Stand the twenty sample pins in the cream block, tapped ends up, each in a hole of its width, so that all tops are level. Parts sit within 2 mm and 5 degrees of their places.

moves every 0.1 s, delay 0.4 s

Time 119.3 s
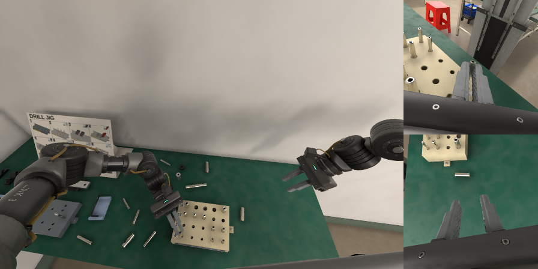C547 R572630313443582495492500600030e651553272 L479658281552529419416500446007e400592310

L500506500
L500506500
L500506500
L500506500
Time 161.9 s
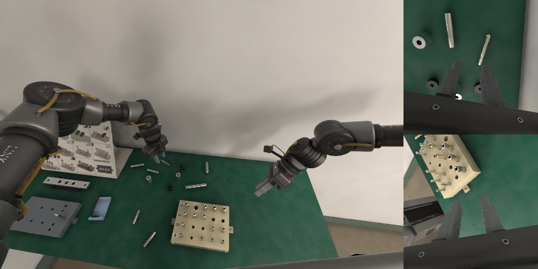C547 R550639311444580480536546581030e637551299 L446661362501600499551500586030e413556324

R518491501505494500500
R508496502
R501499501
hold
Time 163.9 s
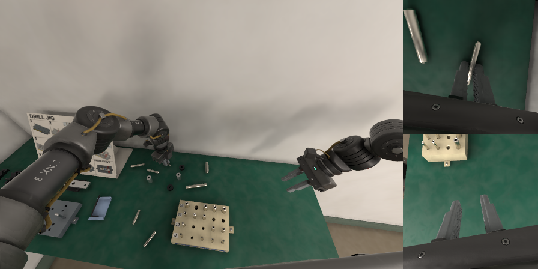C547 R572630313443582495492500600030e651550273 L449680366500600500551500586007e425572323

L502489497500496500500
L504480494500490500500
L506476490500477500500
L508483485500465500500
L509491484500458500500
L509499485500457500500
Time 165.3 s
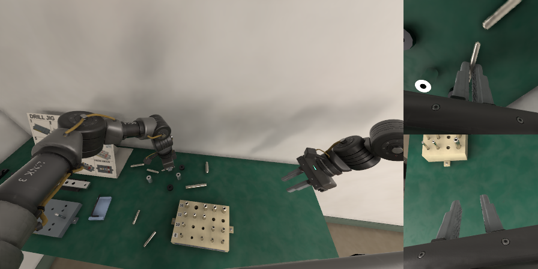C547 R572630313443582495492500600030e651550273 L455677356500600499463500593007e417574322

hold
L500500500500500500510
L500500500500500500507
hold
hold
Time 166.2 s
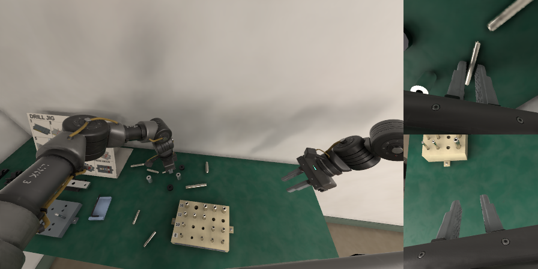C547 R572630313443582495492500600030e651550273 L456680356500600500461500592014e418577321

L489477495506500484500
L484483494510500474500
L479492490512500467514
L476497490514500465500
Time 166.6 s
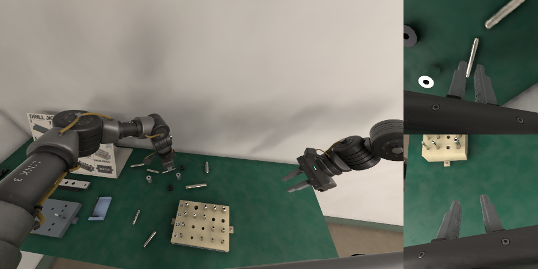C547 R572630313443582495492500600030e651550273 L455675356501600501461500592014e415573322

L475500490514500466500
L476500490513500469500
L478500491511500476500
L480500492508500484500
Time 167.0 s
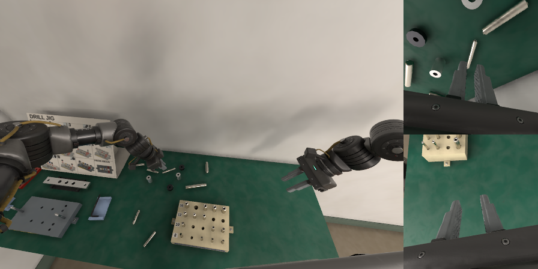C547 R572630313443582495492500600030e651550273 L450667354530595512461500592014e387572311

L485500494504500491500
hold
L498500499500500498500
hold
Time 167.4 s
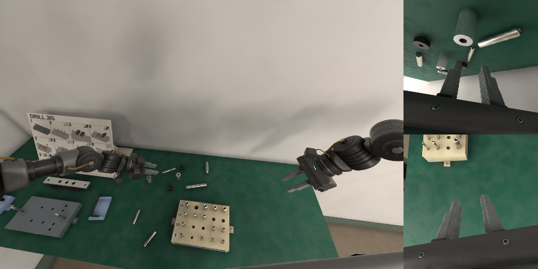C547 R572630313443582495492500600030e651550273 L441667350564572527461500592028e364582290

hold
L512511505500500500492
L523522509
L529526511500500500500
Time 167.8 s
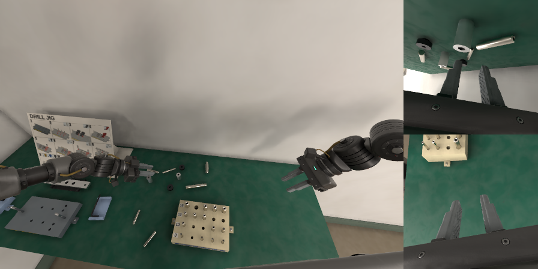C547 R572630313443582495492500600030e651550273 L437667348569566529461500592028e361584285

L523522510
L516515507
L510510503
L504504501
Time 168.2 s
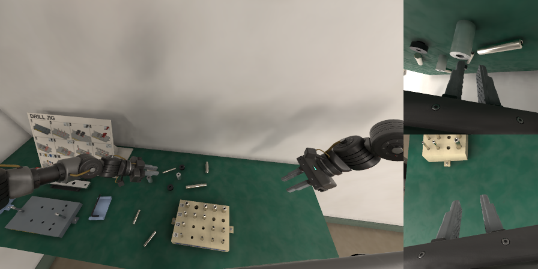C547 R572630313443582495492500600030e651550274 L443673351570566529462500592020e365587288

L501502500500500500480
hold
L501500500
hold
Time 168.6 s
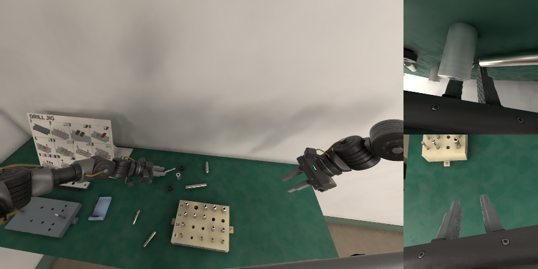C547 R572630313443582495492500600030e651550273 L449678353570566529461500592020e372593291

hold
hold
hold
hold
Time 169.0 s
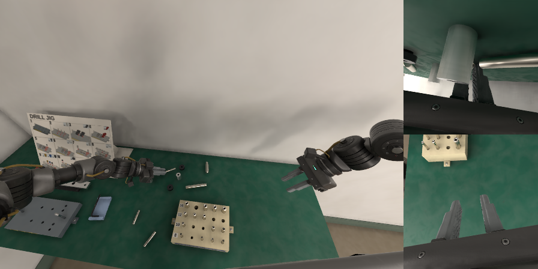C547 R572630313443582495492500600030e651550273 L449678353570566529461500592007e372593291

L502487497
L505473491499499501500e487482499
L511459481492498503500
L517455471482497505500
L523455462474495509500
L526461456469493512500
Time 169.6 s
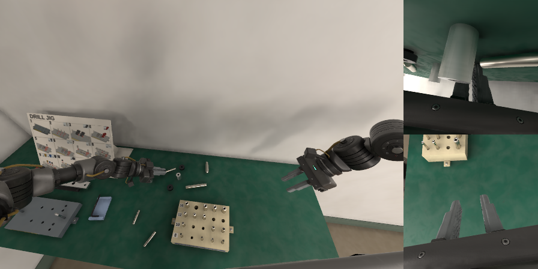C547 R572630313443582495492500600030e651550273 L449677353570566529461500592007e372593291

L528467450466491516500
L528473447464489519500e543467544
L528477444464488523500
L528480443465487527500
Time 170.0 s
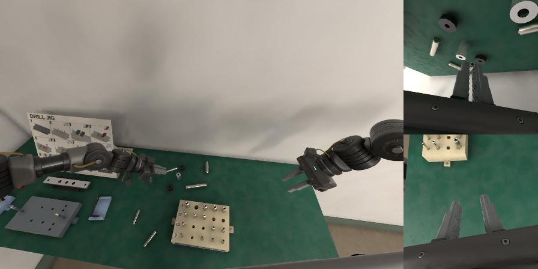C547 R572630313443582495492500600030e651550274 L455661343564575518456516589007e368580295

L529485442467486530500
L531488441468485533500e585487534
L531493440471485536500e595486528
L530498442475486537500e598489519
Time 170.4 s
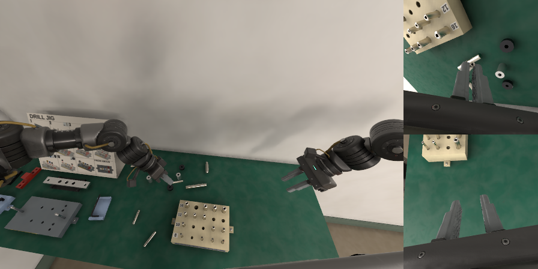C547 R572630313443582495492500600030e651550273 L466649322544589487438540567007e382568310

L528507447480489534500e593496508
L524514456485492527500e574510498
L516519471492496516500
L508519484
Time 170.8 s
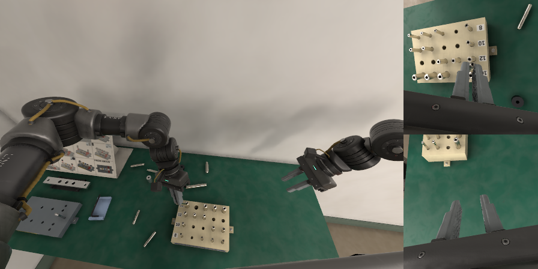C547 R572630313443582495492500600030e651550273 L478644300511588454412530536007e413562323

L502512495
L500505498
hold
hold
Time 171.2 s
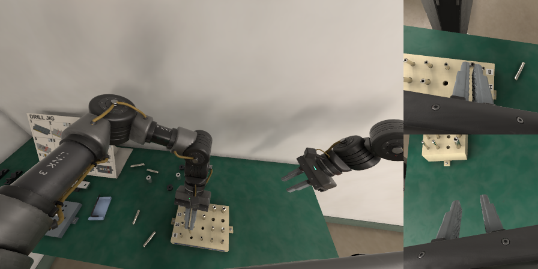C547 R571630313443582495492500600030e650550274 L487649282486576436402500522007e442565324

L500500500
L500501500
L499503500500500501500
L500505499
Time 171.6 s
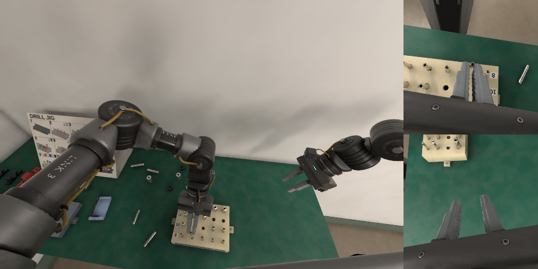C547 R572630313443582495492500600030e651550273 L488652281486576436402500522007e445567324

L500506499500500501500
L501506500
L500506500
L500506500
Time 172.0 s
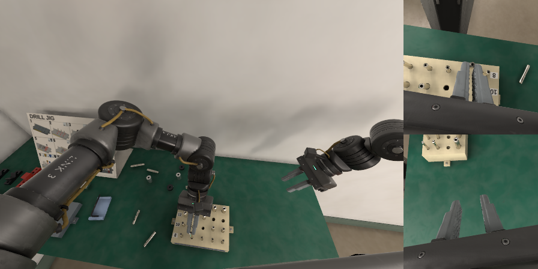C547 R572630313443582495492500600030e651550273 L488653281485575436402499521007e445568324

L500506500
L500506500
L500506500
L500506500
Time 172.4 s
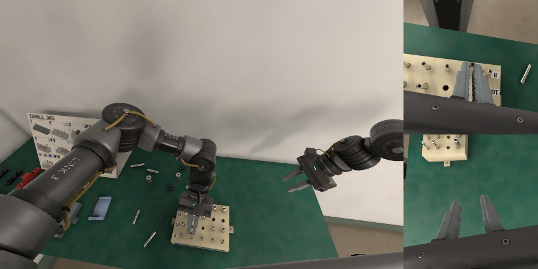C547 R572630313443582495492500600030e651550273 L488655281485575436402498521007e446569323

L500506500
L500506500
L500505500
L500506500
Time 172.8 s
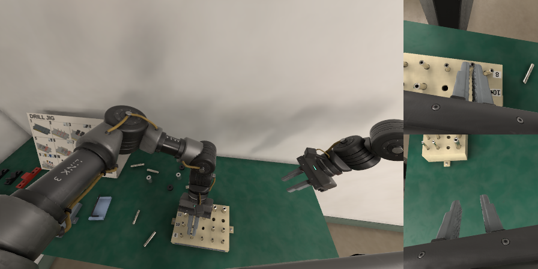C547 R572630313443582495492500600030e651550273 L488658281485575436402498522007e446571323

L500506500
L500506500
L500506500
L500506500
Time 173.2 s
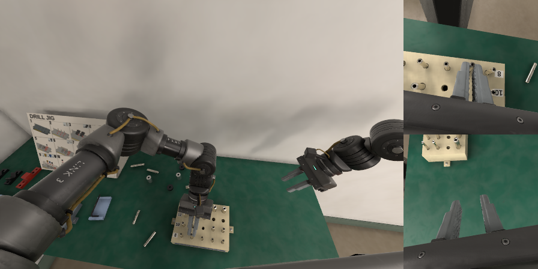C547 R572630313443582495492500600030e651550273 L488660281485575436402498522007e447572322

L500506500
L500504500
hold
L500501500
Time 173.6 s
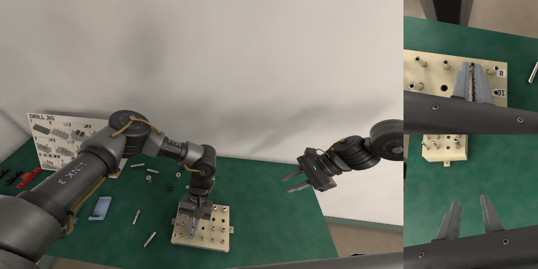C547 R572630313443582495492500600030e651550273 L488662281485575436402498522007e448574322

hold
hold
L500500500
hold
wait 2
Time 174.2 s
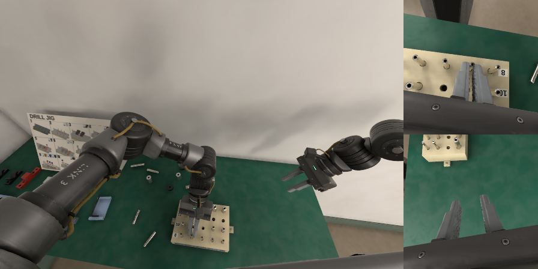C547 R572630313443582495492500600030e651550273 L488664281485575436402498522007e448575321

L500500500500500500510
L500500500500500500507
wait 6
L500496501
L501487505
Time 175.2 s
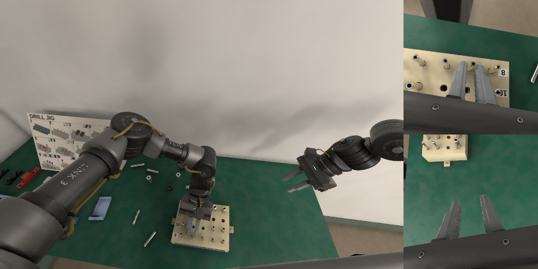C547 R572630313443582495492500600030e651550273 L488664281485575436402498522014e448575321

L499480511501501498500
L493480518502505494500
L482484528504512487500
L472490541508522477500
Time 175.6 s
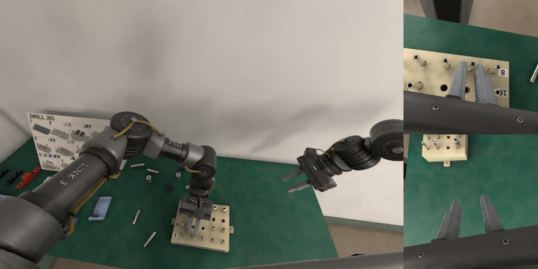C547 R572630313443582495492500600030e651550273 L488663281485575436402498522014e448575321

L464496551511530471518
L459501555514536469500
L458505555515538470500
L459507554516538473500
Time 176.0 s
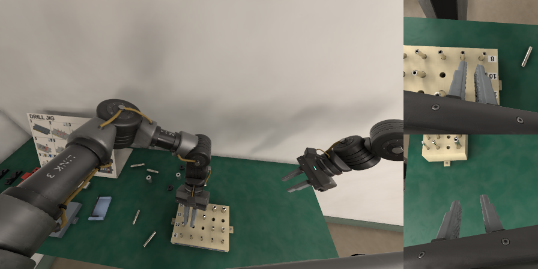C547 R571630313443582495492500600030e651550273 L484656289487579441406509532014e443567324

L459508554517538476500e450488494
L460509554518537480500e453496492
L458510555519536483500e452505487
L459509554518534486500e458507488
